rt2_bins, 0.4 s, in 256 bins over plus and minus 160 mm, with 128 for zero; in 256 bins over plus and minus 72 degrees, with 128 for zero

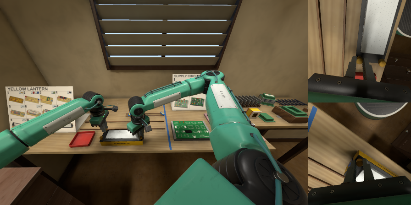R 465 -217 70, 0 0 -100, -15 99 0, 17. L 640 -75 71, 1 0 -100, -77 64 -1, 17. Base. Camera 126 -56 549, 66 -50 -56, -61 -80 0

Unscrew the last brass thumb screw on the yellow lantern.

0 129 128 128 128 128 208 181 128 128 128 128 128 207 193 128 128 128
